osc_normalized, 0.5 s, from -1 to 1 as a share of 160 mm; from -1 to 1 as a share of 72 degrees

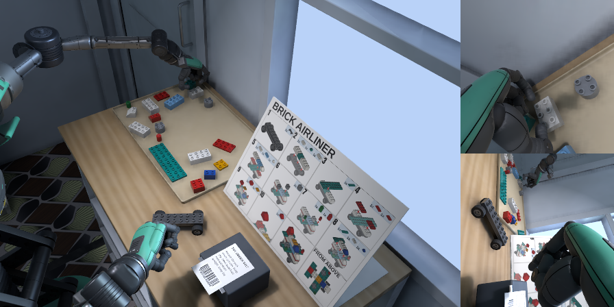R 535 -113 963, 61 35 -71, -14 93 34, 0, tips 21 44 80, 17 48 125, 6 44 75, -10 40 66, -22 39 60. L 569 600 868, -1 -1 -100, -84 -54 1, 23, tips 17 -20 106, 17 -73 108, 6 -43 74, -10 -40 66, -22 -40 59. Base. Camera 622 -628 1717, 4 72 -69, 100 -6 0

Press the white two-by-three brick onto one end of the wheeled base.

[0.000, 0.000, 0.000, 0.000, 0.000, 0.000, 1.00, 0.000, 0.000, 0.000, 0.000, 0.000, 0.000, 0.000, 0.000, 0.000, 0.000, 0.000, 0.000, 0.000, 0.000, 0.000, 0.007, 0.001, -0.073, 0.001, -0.002, 0.001, 0.52, 0.000, 0.000, 0.000, 0.000, 0.000, 0.000, 0.000, 0.000, 0.000, 0.000, 0.000, 0.000, 0.000, 0.000, 0.000, 0.000, 0.000, 0.000]
